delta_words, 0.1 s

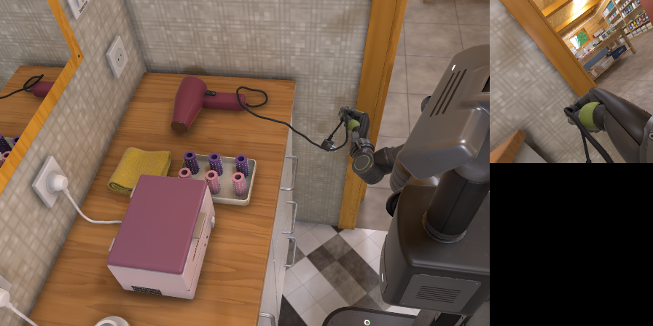R 202 968 935, -66 13 74, 75 0 66, 0, tips 14 55 109, 24 62 112, 7 58 117, -11 58 111, -28 60 99. Camera 1794, -6 78 62, 100 8 0

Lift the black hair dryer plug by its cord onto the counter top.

R up 23 tipaway 0t513538467i499489496m498478489r500500500l500500500
